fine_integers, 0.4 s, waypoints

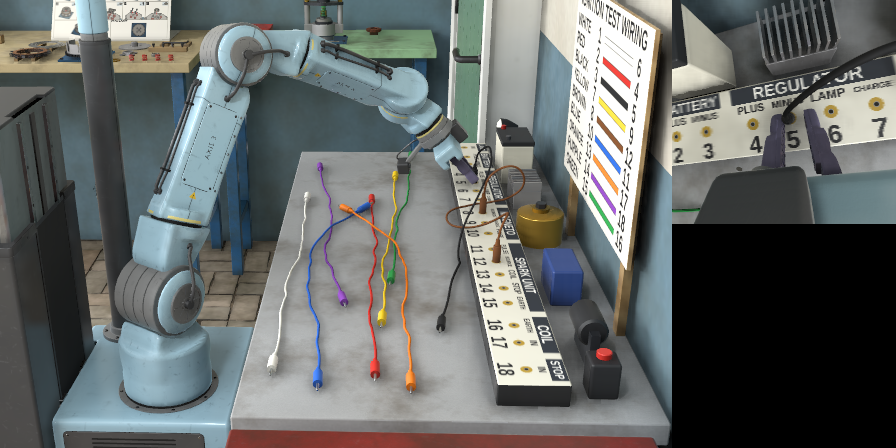R 583 292 49, 66 0 -75, 0 -100 0, 21. Base. Camera 412 -1302 597, -5 92 -38, 100 4 -1
58340,29241,4860,-29358,23,-11076,2063,0,0,0

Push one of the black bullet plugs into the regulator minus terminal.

58026,29373,5026,-29372,65,-11128,2058,0,5,0
